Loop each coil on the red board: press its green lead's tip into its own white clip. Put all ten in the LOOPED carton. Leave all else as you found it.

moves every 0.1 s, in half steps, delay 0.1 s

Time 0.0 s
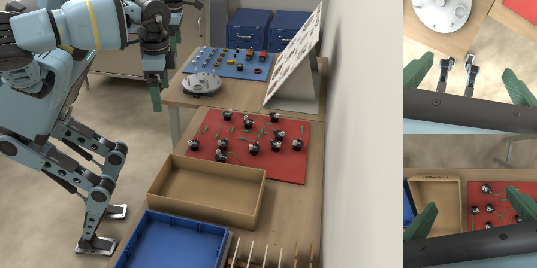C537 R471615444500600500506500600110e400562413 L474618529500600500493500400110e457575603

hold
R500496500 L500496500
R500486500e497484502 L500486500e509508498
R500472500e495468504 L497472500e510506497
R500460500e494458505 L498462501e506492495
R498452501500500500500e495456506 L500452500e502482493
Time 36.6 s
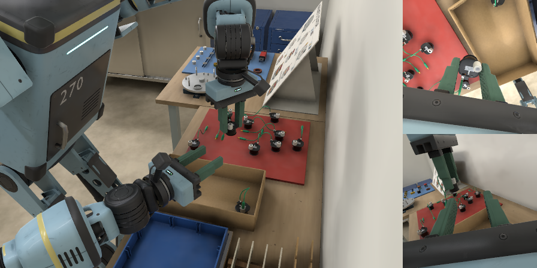C537 R505622398574500567567500426043e398620321 L514623416500600501418500443032e506550491

R521500547 L505486464500472500500
R511500524 L501494482498486501500
L501498494e496492495
Le497492500
hold
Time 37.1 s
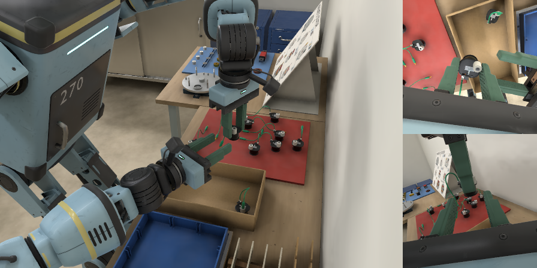C537 R508622405574500567567500426043e406617321 L514621411500600500426500433032e504549486

hold
R513500510
R526500523500502500500
R533502530
R535502529500502500500
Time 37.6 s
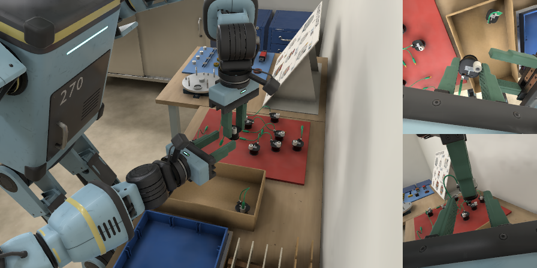C537 R514622409575500566566500425043e413616322 L514621411500600500426500433032e504549486

R528500526
R519500518
R510500510
hold
hold
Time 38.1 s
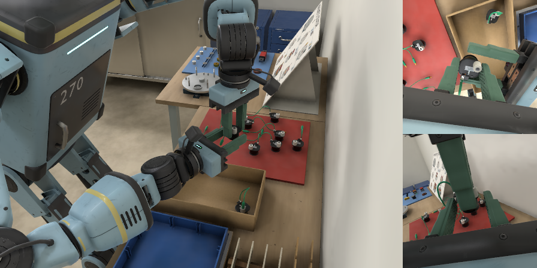C537 R517622413575500566566500425043e420615324 L514621411500600500426500433032e504549486

R499500498500500500460
R500500500500500500460
R500500500500500500460
hold
hold
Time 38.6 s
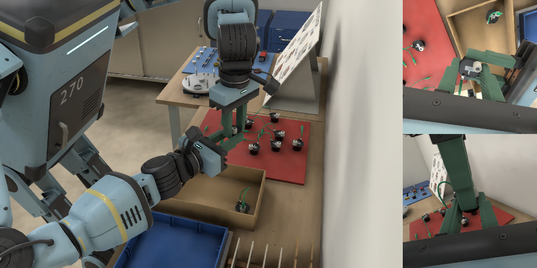C537 R517622413575500566566500425025e420615324 L514621411500600500426500433032e504549486

hold
L498500501500500500513
hold
hold
hold
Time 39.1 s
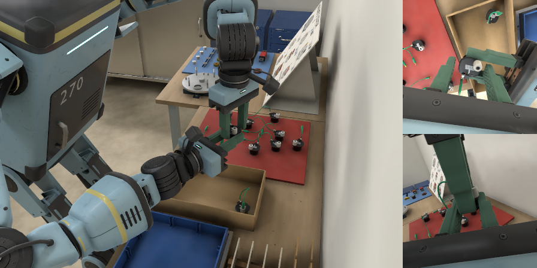C537 R517622413575500566566500425025e420615324 L514621411500600500426500433045e504549487

L500492500
L497476502
R498500501 L488468514496502495500
L476474528490506490500
L469488542483510488500
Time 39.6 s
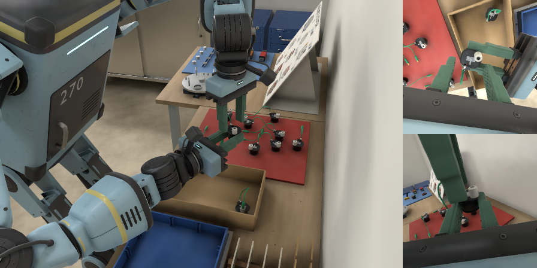C537 R517622413575500566566500425025e420615324 L512615415503600496425500434045e504545492

L464504548481514485500
L470526543481514485481
L486550524482514486500e507506548
L497560510484512489500
L502552503488508491500
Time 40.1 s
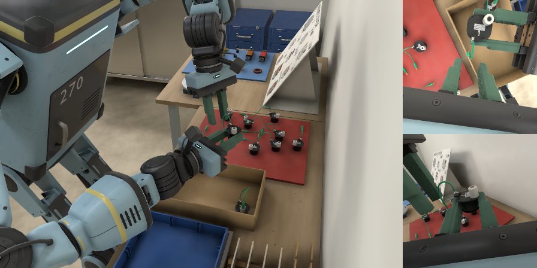C537 R517622413575500566566500425025e420615324 L506625423515596477417500445026e506544508

L504536502494504495500
hold
hold
L499500498500500500500
hold
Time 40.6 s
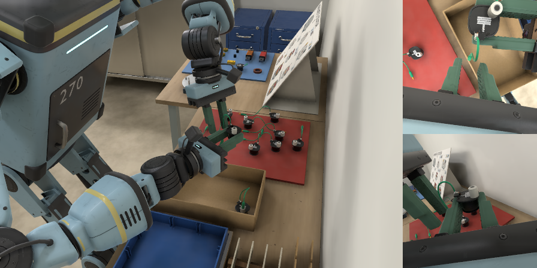C537 R517622413575500566566500425025e420615324 L506628423517595474416500446026e507547509

L500500500
L502506499
L506516495
L507524492
L505524494499500498500
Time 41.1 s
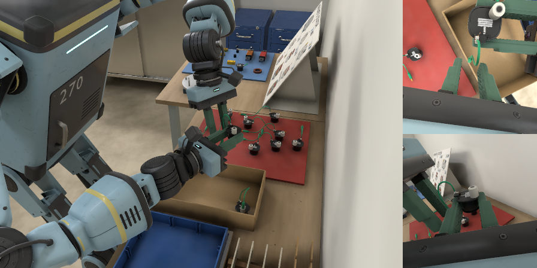C537 R517622413575500566566500425025e420615324 L507632422517595474416500446026e508549507

L505520494
L504520495
L502516496e501504492
hold
hold
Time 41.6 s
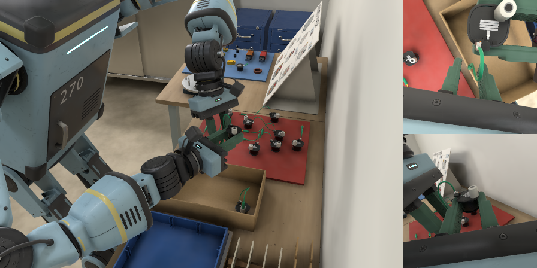C537 R517622413575500566566500425025e420615324 L508636421517595474416500445026e508551505

L500498500
L500500500500500500474
hold
hold
hold
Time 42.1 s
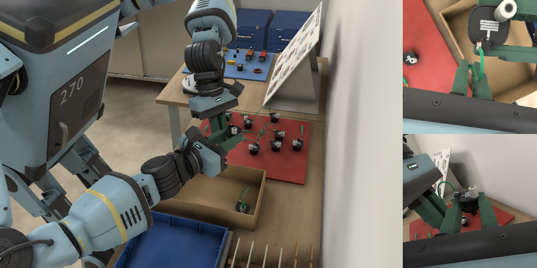C537 R517622413575500566566500425025e420615324 L508636421517595474416500445006e508551505

hold
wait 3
L499482498496496498500
L498460497492490493500
L495436496489482489500
L492422496486478485500e483448513
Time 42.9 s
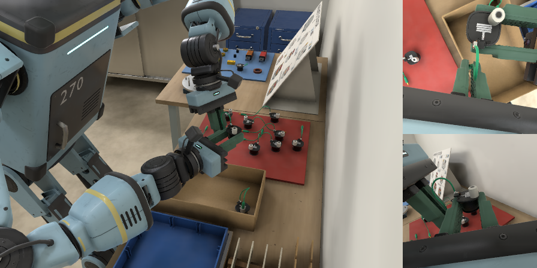C537 R517622413575500566566500425025e420615324 L507628421524593471421501439006e507546507

R500500500 L492412493483476485500e478444507
L497414490483474485500e478448504
L508430478483474485500
L522454466485478487500
L533476454486482488500
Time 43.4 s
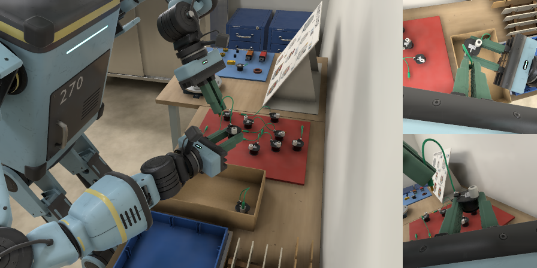C537 R517622413575500566566500425025e420615324 L509608415545582464438500422006e502535506

L536494455489484489500
L524508466494490492500
L514514482496494495500
L505512494
L502504499
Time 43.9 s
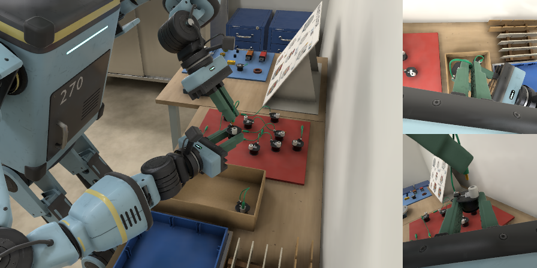C537 R517622413575500566566500425025e420615324 L514609408552578464444499417006e503538498

hold
hold
L503506500e498496497
L506512501500500497500
L503512500
L500514500
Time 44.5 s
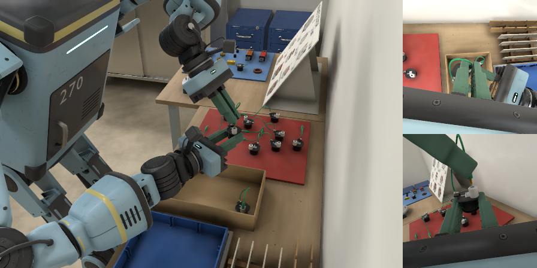C537 R517622413575500566566500425025e420615324 L515611408553577464444500417006e503538497

L500520500
L500530500
L500536500
L500540503
L500532503
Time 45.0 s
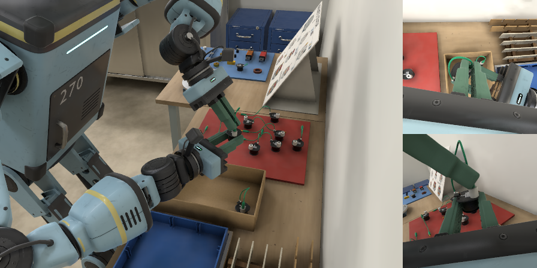C537 R517624413575502566566501425025e420615324 L515616408554576463444500417006e504542496

L500524503
L500512503
L500500503
L500490503e493484500
L500484503
